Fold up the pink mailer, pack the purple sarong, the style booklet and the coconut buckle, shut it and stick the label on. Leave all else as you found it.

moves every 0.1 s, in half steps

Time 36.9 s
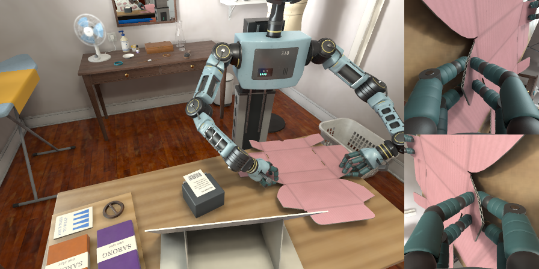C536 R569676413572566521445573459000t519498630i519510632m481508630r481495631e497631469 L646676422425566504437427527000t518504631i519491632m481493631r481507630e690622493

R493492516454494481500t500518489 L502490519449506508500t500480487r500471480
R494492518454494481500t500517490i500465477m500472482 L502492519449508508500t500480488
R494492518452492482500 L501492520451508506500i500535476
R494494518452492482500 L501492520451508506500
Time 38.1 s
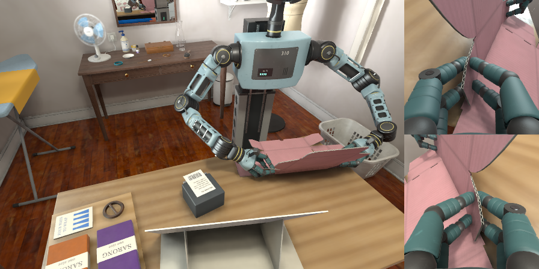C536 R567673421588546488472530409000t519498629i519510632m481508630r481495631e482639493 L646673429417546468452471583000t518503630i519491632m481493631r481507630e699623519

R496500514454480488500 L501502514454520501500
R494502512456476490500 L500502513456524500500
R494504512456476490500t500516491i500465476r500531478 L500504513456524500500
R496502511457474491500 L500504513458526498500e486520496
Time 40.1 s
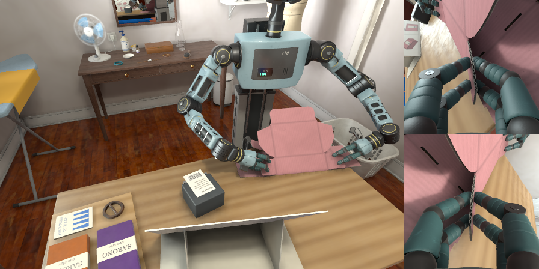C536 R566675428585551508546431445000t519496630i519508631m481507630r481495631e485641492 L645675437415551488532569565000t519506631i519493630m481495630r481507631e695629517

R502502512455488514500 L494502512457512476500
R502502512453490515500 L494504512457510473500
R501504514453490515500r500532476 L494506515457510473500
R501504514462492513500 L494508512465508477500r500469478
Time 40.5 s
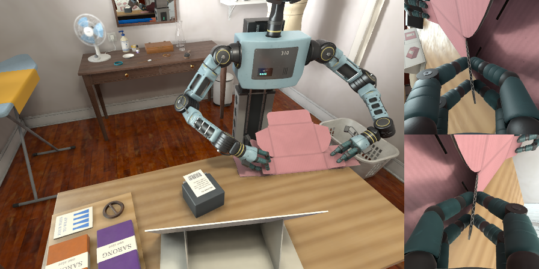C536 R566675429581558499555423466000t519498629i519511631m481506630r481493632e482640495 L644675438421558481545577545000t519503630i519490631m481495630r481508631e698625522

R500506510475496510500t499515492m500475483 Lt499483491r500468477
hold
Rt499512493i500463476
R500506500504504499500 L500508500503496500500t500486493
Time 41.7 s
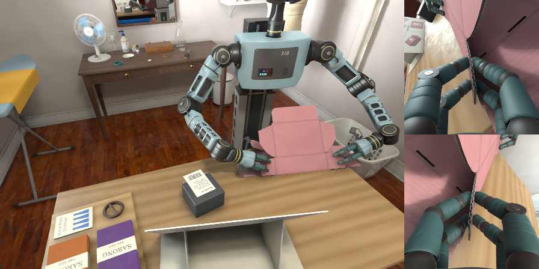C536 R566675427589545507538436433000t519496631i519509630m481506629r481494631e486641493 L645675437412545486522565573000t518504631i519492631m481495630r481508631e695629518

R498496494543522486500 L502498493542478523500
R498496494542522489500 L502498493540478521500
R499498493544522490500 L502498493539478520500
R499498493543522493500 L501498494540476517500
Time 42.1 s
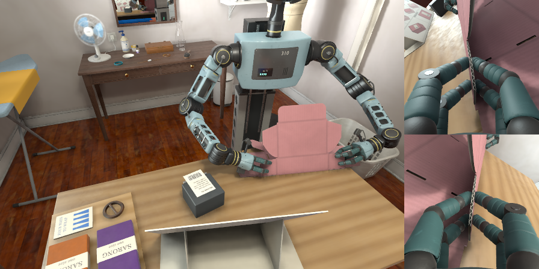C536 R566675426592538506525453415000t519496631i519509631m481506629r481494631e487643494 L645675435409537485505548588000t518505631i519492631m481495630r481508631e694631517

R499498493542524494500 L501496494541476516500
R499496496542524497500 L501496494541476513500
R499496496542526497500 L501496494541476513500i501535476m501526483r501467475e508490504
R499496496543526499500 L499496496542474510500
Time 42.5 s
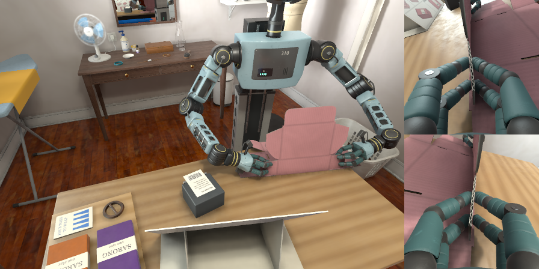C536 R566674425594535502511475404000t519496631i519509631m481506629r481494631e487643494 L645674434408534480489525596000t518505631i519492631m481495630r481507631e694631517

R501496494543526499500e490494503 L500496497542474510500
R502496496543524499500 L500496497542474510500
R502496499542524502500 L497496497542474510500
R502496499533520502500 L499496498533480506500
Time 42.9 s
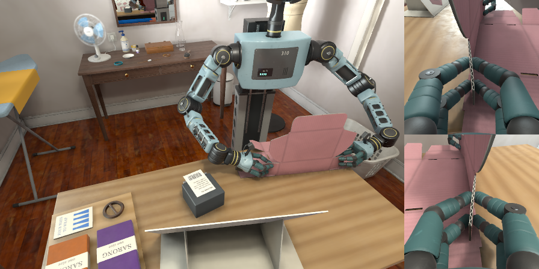C536 R567674424594535497497499400000t519496631i519509631m481506629r481494631e485642495 L645674433410535475474501596000t518505631i519492631m481495630r481507631e696629518

R500496500520514502500
L498498501
hold
Rm500476485r500535473
L498500501500500500500
hold
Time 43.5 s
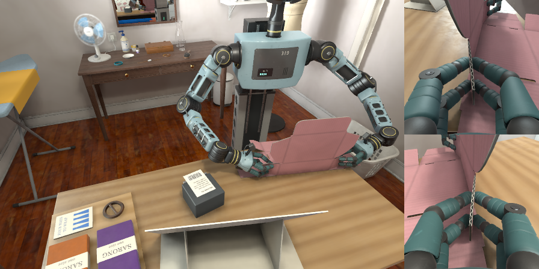C536 R567674424593536495493505400000t519496631i519509631m481507629r481494631e484641495 L645674433410536474471495595000t518505631i519492631m481495630r481507631e696628519

hold
hold
R497500500
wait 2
R497500500
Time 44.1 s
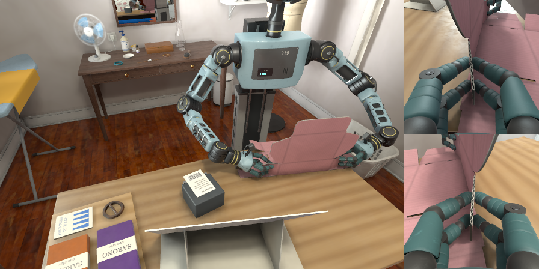C536 R567674424593536495493505400000t519496631i519509631m481507629r481494631e485642495 L645674433410536474471495595000t518505631i519492631m481495630r481507631e696628519

hold
hold
R498498501503502500500 L500500503503498500500
R500498500513508503500 L498498501514492501500
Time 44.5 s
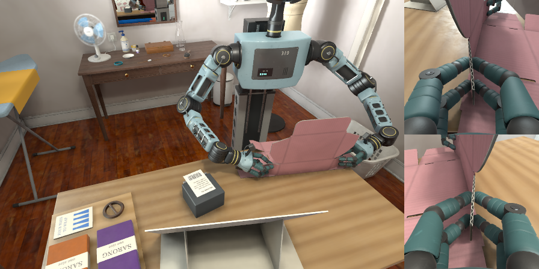C536 R567674423593536495492506400000t519496631i519509631m481507630r481494631e485642495 L645673433410536474470494595000t518505631i519492631m481495630r481507631e696628519

R503496500525516505500 L496496501527484501500
R503494500535522508500 L494494499537478501500r501467474
R504492502540526508500 L494494499542474502500
R506492501542526507500r500535472 L493492501542474502500
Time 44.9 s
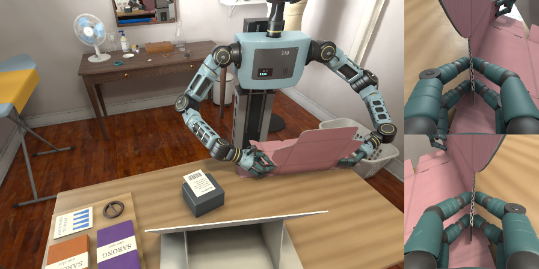C536 R567673423591541491480525405000t519496631i519509631m481507630r481494631e483640495 L645673432413541471459475588000t518505631i519492631m481494630r481507630e698625520

R507492502542526507500 L492492499542472502500
R510492502539528507500 L490492500540472501500
R509492505533530509500 L488492502536470499500
R514492511524536511500 L482492507526464497500
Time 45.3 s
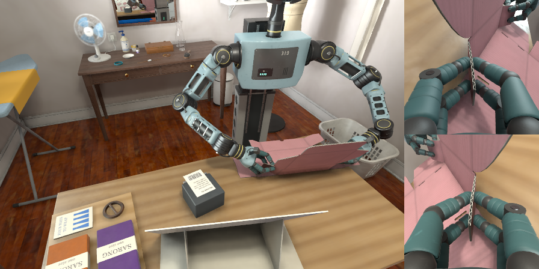C536 R568672423587548487463543417000t519496631i519509631m481507629r481495631e480638494 L644672432419548467445457572000t518505631i519493631m481494630r481506630e701620521

R520490518516542513500 L477490513516458492500
R523490522509546514500 L471490518511454491500
R525492524504546512500 L468492518508454488500t500480489i501533477m501527484r501468476
R526494520502542509500 L472496513505458491500
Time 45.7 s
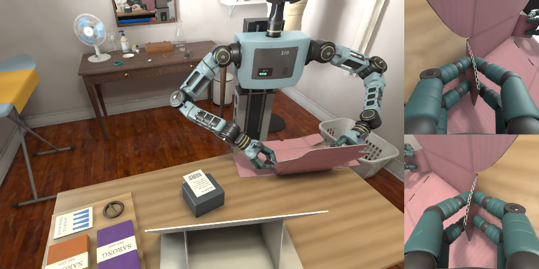C536 R571671426576557469440543432000t519495631i519508631m481507629r481495631e476635497 L640671434433557452426457552000t518506632i519494631m481494630r481506630e706610524

R525496515499536508500 L474498509502462490500
R524496511499534508500t499519490i501468478m501476487 L472498507501466492500m501526485
R523498509499534511500 L469498507501468492500
R525498508499536511500 L468500502501466492500
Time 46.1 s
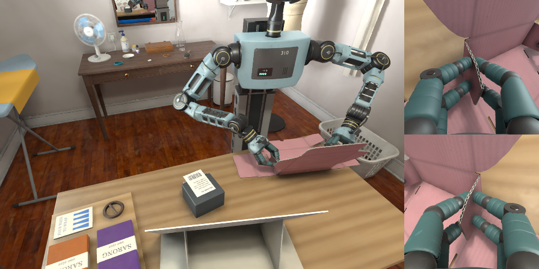C536 R574670427565561454426538445000t518495632i519508630m481507629r481495631e479640501 L637670435447561441415462536000t518507632i519494631m481495629r481507631e707605524

R526498507499540514500 L469500500501460489500
R529500507499544514500 L470500498500456487500t500478488m501524487r501466474
R529500504498546517500e591556526 L472502494500452484500
R528502503497546518500 L472502491499452483500i501532478m501524487e431628517
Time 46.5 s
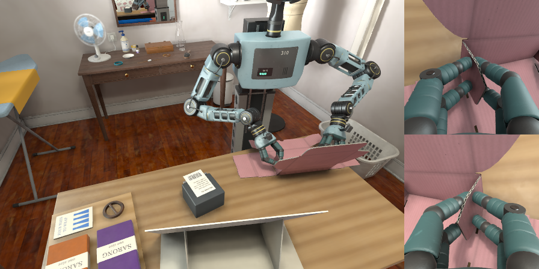C536 R577670428546565439411530466000t518494632i519508630m481507629r481495631e492649507 L633670435468565431406469514000t518507632i519494631m481495629r481508631e703617527

R528502500497544518500t500520488i501469479m501477488 L471504490499454480500e407642516
R530502499497544518500 L473504489500454482500e385644517
R531502500497544518500 L474504490500454482500e374630507
R531504500497544518500 L472506491500454482500
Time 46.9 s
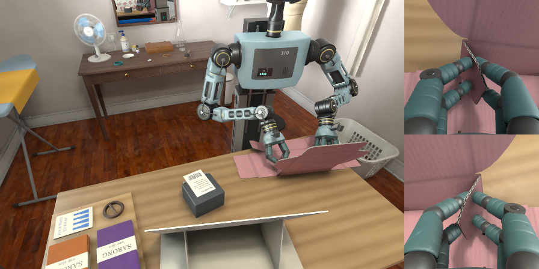C536 R581671427520567429402519490000t518494632i519508630m481508629r481495631e508655509 L630670433496567426403480488000t518507632i519494631m481494629r481507631e687639529

R527502501499536514500 L475504495501464486500t500477487i501531479m501524487r501466473
L483502498501478492500
hold
L491502502
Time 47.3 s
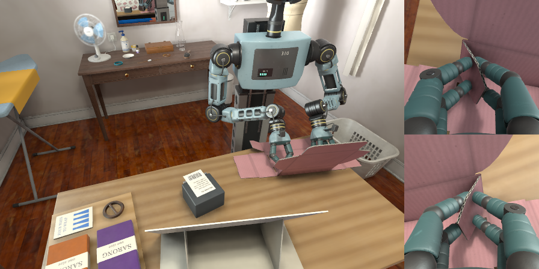C536 R582671427507567426401513503000t518494632i519508630m481508629r481495631e519657508 L629670432510567427404486474000t518507632i519494631m481494629r481507631e675648527

R501500504502490496500 L498502504499510506500
R494498505502476490500 L505500506500524510500
R487498506504464486500i500469480r500535471 L512500508501536514500
R481498505505458483500e412484500 L518500509500542516500
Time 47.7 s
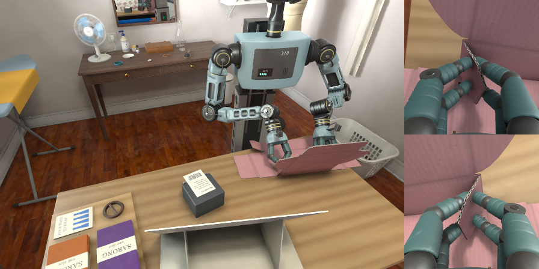C536 R581671427518568429402517492000t518494632i519508630m481508629r481495631e514657509 L630670433498568427403482486000t518507632i519494631m481494629r481507631e680645529

R478498505505456483500 L519500508500544518500
R477498503503454482500m500477489r500535470 L519500508500544518500e591404511
R477498503505454483500 L519502508500544518500m501523488r501466472
R477498501505454483500 L521502506501544517500
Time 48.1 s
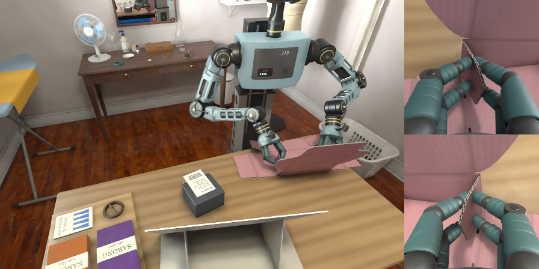C536 R578670428541566437409526469000t518495631i519508630m481508629r481495631e498652508 L633670434474566429404473509000t518507632i519494631m481494629r481507631e695631531

R477500498503454485500 L522502505500546516500
R476502496503454485500 L523504502499546514500
R477502493501456486500 L524504501499546514500
R478504492501456486500 L526506497497542513500
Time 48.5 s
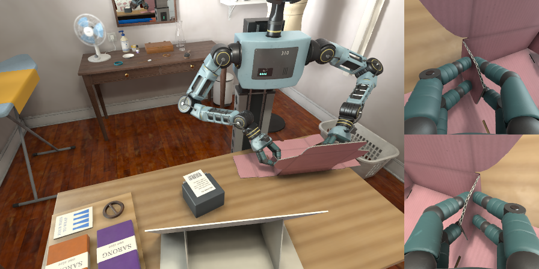C536 R574670427560563450421534449000t518495631i519508630m481507629r481495631e485645504 L636670435452563439412465533000t518506632i519493631m481495629r481508631e705613528

R477504491500456487500 L529506494499540511500
R476504489500456487500e446438456 L532508492498540510500
R477504488498462488500t500511495i500482491m500487495r500522486e460448460 L526504491496536511500t500487494i500518491m500513495r500479487e498504488
R484502490499474493500t500501499i500498499m500499499r500502499 L515502493495526509500t500499499i500501499m500502499r500499499
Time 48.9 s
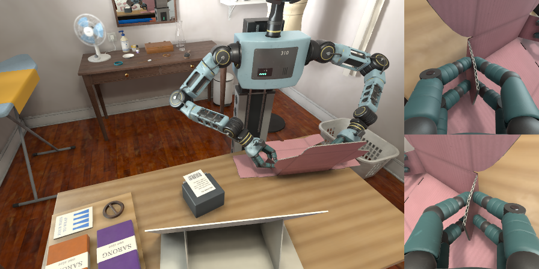C536 R571671426574558465437539432000t518495631i519508631m481508630r481495631e476635498 L640671434437559449423461551000t518507632i519493631m481493630r481507630e707607524

R491500495499486496500t500498500i500502500m500502500r500498500 Lt500502500i500497500m500499499r500503501
R496500498t500496500i500504500m500504500r500496500 L503500500497508503500t500504500i500496500m500497500r500505501
R497500500499496498500t500489500i500509500m500510501r500490500 Lt500510499i500491500m500491500r500509500
Rt500480499i500520500m500521501r500480499 L501500502500504500500t500517498i500482500m500479500r500519499
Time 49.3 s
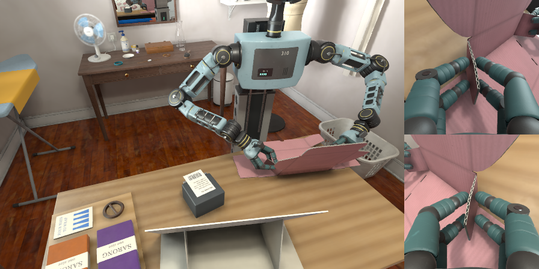C536 R570671425576557468441539429011t518487631i519514631m481514630r481488631e475633496 L641671433433557452426460555011t518514632i519487631m481488630r481514631e706608524

R497500500500496500500t500484500i500514500m500515501r500484500 L500500500500504500500t500515499i500486500m500484501r500514500
Rt500491500i500508500m500507501 L502500499t500508500m500490501r500509500
Rr500497500
R498498501499498498500m500499500 L501500502498502501500
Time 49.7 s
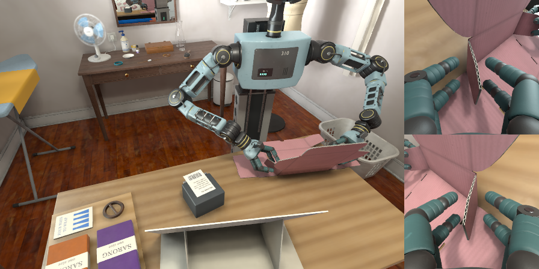C536 R570671425576557469442539429035t518474631i519525631m481525631r481475631e475633496 L641671433433557453427460556034t518525631i519476631m481475631r481525631e706609524

R498498501499498498500t500501500 Li500499500
hold
R488492504500498500500t500498500i500502500m500502500r500498500 L511490507500502500500t500502500i500497500m500498500r500502500
R463476512500496497500 L532474520500504500500i500498500
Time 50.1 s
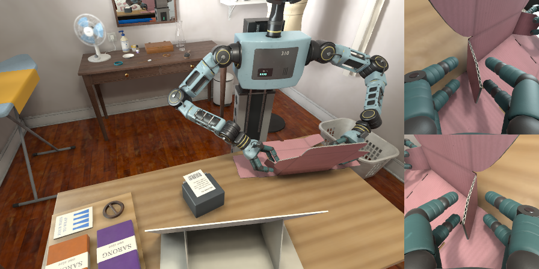C536 R569670425577557470443539428036t518474631i519526631m481525631r481474631e474633496 L642670434432556453428460557036t518526631i519474631m481474631r481526631e706609524

R441464517500492497500m500502500 L551464531498508501500
R436466516499484496500 L557464531497516503500
R446478510496474495500 L549476522494526505500
R460494499495464494500 L538492505492536506500
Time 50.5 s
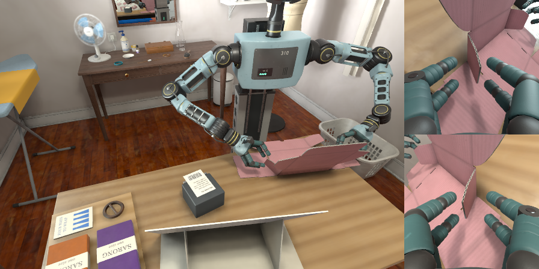C536 R560666427581555477451540422038t518473631i519527631m481527631r481473631e468626499 L651665438427554459435460564038t518527631i519473631m481473631r481527631e708600526

R473506489492456494500 L527506496489544506500
R480514485491452492500 L521514491489548506500
R486516486490450490500 L518518490491550505500
R489516486490450490500 L516518487491550505500
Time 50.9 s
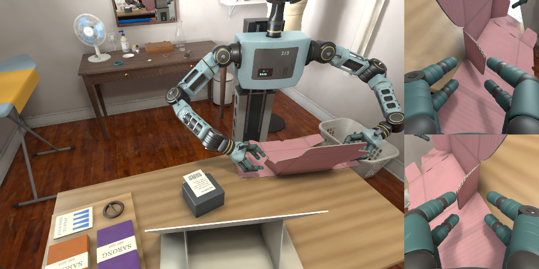C536 R557668425586550497475537410038t518473631i519527631m481527631r481473631e472630495 L655667437416550477456463581038t518527631i519473631m481473631r481527631e705612523

R495520475491458492500 L509522477491542505500
R508530452495472494500 L501532450494528505500
R517532445498486494500 L493534441495516504500
R516524459 L490524456
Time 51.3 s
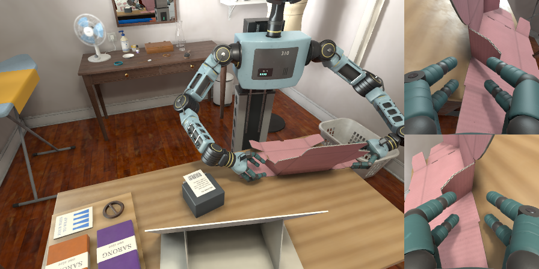C536 R558673418588546510492535407038t518473631i519527631m481527631r481473631e482634485 L655672430412546489471465589038t518527631i519473631m481473631r481527631e697624510

L492512478
hold
hold
hold
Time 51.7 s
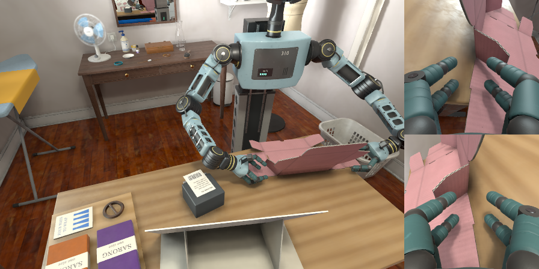C536 R558673417588546510492535407038t518473631i519527631m481527631r481473631e485635483 L654673428412546490471465589038t518527631i519473631m481473631r481527631e695626507

R500500500
hold
R501498502
R501498502 L498498501
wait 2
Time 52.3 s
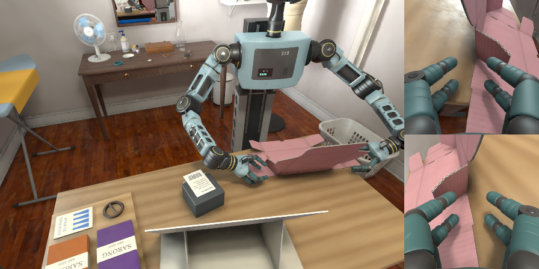C536 R559673417588546510492535407038t518473631i519527631m481527631r481473631e485635483 L654673428412546490471465589038t518527631i519473631m481473631r481527631e695626507

hold
R523504497501502494500 L477502493501496507500
R546506496503504487500 L456506487500492513500
R560506500503506487500 L440506487501492514500
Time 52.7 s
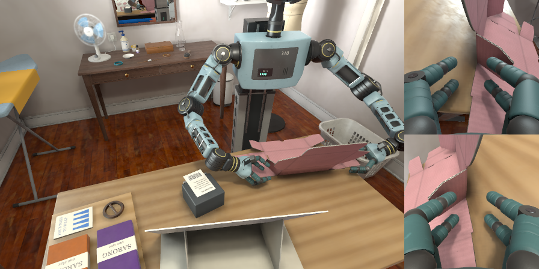C536 R563674416590543509492536407038t518473631i519527631m481527631r481473631e487636482 L650674426410543488471464588038t518527631i519473631m481473631r481527631e694627506

R559500509502506490500 L439500495499494511500
R554496515501504494500 L444494504
R548494521 L448492509
R545494517 L452494508e501500502
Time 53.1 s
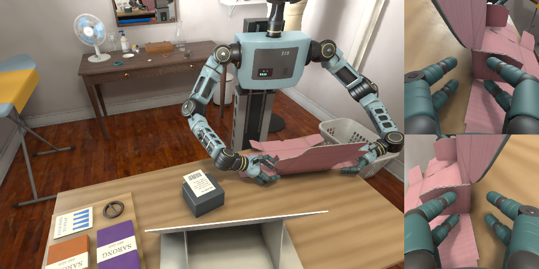C536 R572674418591540508492537408038t518473631i519527631m481527631r481473631e491639483 L641673426409539486470463588038t518527631i519473631m481473631r481527631e692630508

R541496513 L456496503
R539496512t501500500 L458496503
R534494513 L463496505
R523496512 L474496506
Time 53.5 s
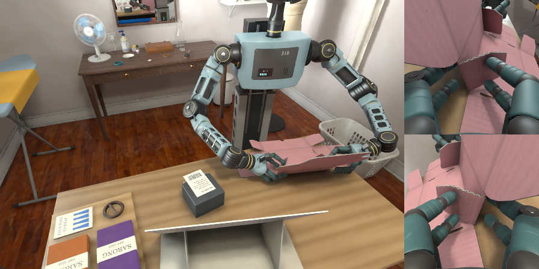C536 R578673420591540508491537408038t519473631i519527631m481527631r481473631e492640483 L635673427409539486470463588038t518527631i519473631m481473631r481527631e692630508

Rt500505500i500495500m500495500r500506500 L484496505t500495500i500505500m500506500r500495500
R505500503 L491500502i500501500
R504502499t500505500i500500501m500495500 L493502498t500495500r500495500
R506502498t500506500i500501500m500495500r500506500 L495502497t500495500i500499500m500506500r500495500
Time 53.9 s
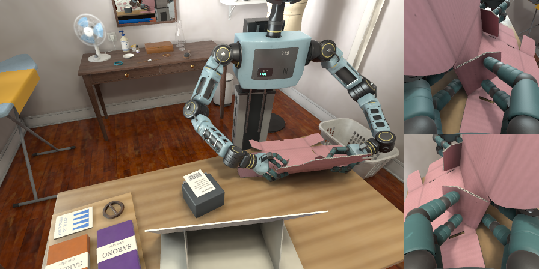C536 R580673420592540508492537408032t519477631i519526632m481522631r481479631e493641483 L633673427409539486470463588033t518523631i519474631m481478631r481522631e692630508

R506504498t500501500m500495500r500506500 L495502497t500499500m500506500r500495500
R506504498m500495500r500506500 L495504497m500506500r500495500
R505504496m500495500r500506500 L495504497m500501500r500495500
R505504496m500495500r500506500 L493504495t500501500r500495500
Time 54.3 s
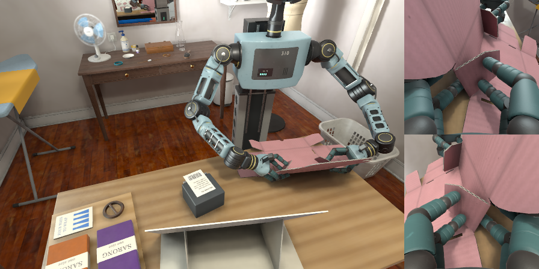C536 R581674419592540508492537408032t519478631i519527631m481517631r481484632e494641482 L633674426409539486470463588033t518522631i519473631m481482632r481517631e691631507

R506504498m500495500r500501500 L493504495r500495500
R506504498t500506498i500492498m500493497r500508497 L493504495t500499500i500502500m500503499r500499500
R506504498t500507498i500490498m500492497r500509496 L493504495t500493498i500510498m500511497r500492497
R506504498t500507498i500490498m500492497r500510496 L495504497
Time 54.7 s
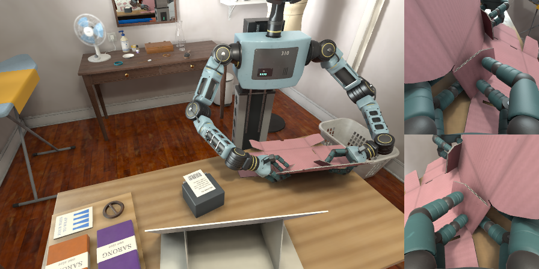C536 R582675419592540508492537408022t519483630i519521630m481513630r481488630e496641482 L632674425409539486470463588026t518519630i519477631m481486630r481514631e690631506

R506504498t500505499i500492498m500492497r500510496 L495504497m500509497r500492497
Rt500504499i500492498m500491497r500511496 Lt500496499i500506498m500508497r500492497
Rt500505499i500492498m500491497r500512496 Lt500496499i500506498m500508497r500490497
Rt500505499i500492498m500490497r500512496 Lt500496499i500507498m500508497r500489496
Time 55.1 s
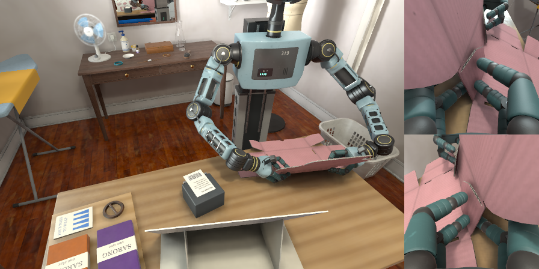C536 R582675418591540508491537408009t519489629i519514629m481508629r481490630e496641481 L631675424409539486470463588013t518513629i519484629m481491629r481510630e689632505

Ri500493498m500491496r500513495 Lt500497499m500508497
R498500504t500495501i500501500m500500499r500504498 L498498504t500504501i500498501m500499500r500499499
R498498507t500482503i500514502m500516502r500487501 L499498506t500516502i500486502m500484502r500514501
R498498507t500475503i500522503m500526502r500475501 L499496508t500523503i500478503m500474503r500525502
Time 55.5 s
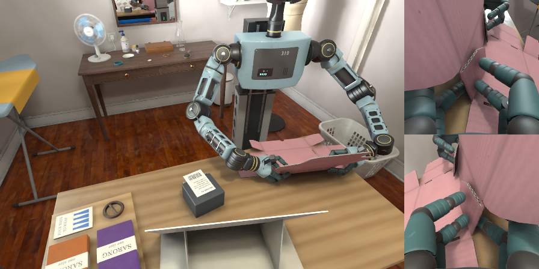C536 R582675419591540508491537408022t519480630i519519630m481514630r481486631e496641481 L631675425409539486470463588025t518521630i519480630m481485630r481515630e690632506

R498496510t500479502i500521502m500526502r500473501 L499496508t500519502m500475502r500526501
R498494510r500476499 L499494511r500522500
R496494511m500508500r500488499 L499494511t500505500i500494500r500510500
R496494508r500497500 L500494510r500502500
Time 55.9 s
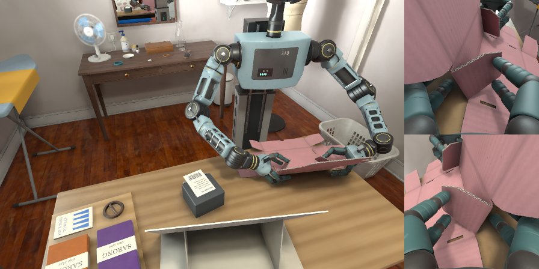C536 R582674420591540507491537408055t519464631i519535631m481535631r481461631e495641482 L631674426409539486470463588055t518536631i519465631m481465631r481539631e691631507

R496494508r500502500 L500496510t500501500
R498494510r500503500 L499496508
R498496510 L499494511
R496496511 L499494511r500499500
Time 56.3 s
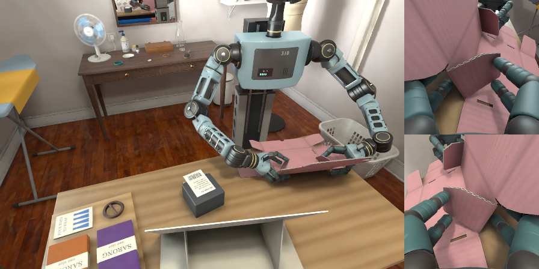C536 R582674421591540507491537408056t519464631i519536631m481536631r481463631e494641483 L631674427409539486470463588057t518537631i519464631m481464631r481537631e691631508

R496496511e490494500 L500494510
R496494511 L499494508
R496494508 L499494508
R496496508 L500496510
